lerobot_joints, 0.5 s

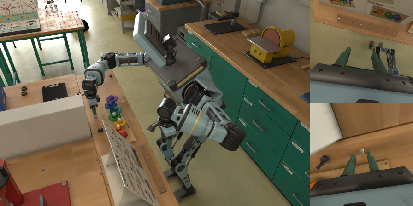R joints 114 33 -87 88 -93 90 -120, 562 -172 51, 1 1 -100, -9 -100 -1, 32. L joints 148 84 -96 128 -71 108 -138, 343 387 195, 0 0 -100, -9 -100 0, 60. Torso joints 398. Base. Camera 777 1168 1131, -34 -71 -62, -90 44 -1
{"right_j1.pos": 114.3, "right_j2.pos": 33.0, "right_j3.pos": -87.2, "right_j4.pos": 88.2, "right_j5.pos": -92.8, "right_j6.pos": 90.5, "right_j7.pos": -119.6, "right_grip.pos": 29, "left_j1.pos": 148.5, "left_j2.pos": 83.5, "left_j3.pos": -95.7, "left_j4.pos": 127.6, "left_j5.pos": -71.1, "left_j6.pos": 107.6, "left_j7.pos": -138.2, "left_grip.pos": 54, "t1.pos": 398.1, "forward.pos": 0.0, "left.pos": 0.0, "turn_left.pos": 0.0}

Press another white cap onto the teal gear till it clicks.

{"right_j1.pos": 111.9, "right_j2.pos": 32.8, "right_j3.pos": -89.6, "right_j4.pos": 87.8, "right_j5.pos": -94.7, "right_j6.pos": 86.8, "right_j7.pos": -119.7, "right_grip.pos": 29, "left_j1.pos": 148.4, "left_j2.pos": 83.5, "left_j3.pos": -95.7, "left_j4.pos": 127.6, "left_j5.pos": -71.1, "left_j6.pos": 107.6, "left_j7.pos": -138.2, "left_grip.pos": 54, "t1.pos": 398.4, "forward.pos": 0.0, "left.pos": 0.0, "turn_left.pos": 0.0}
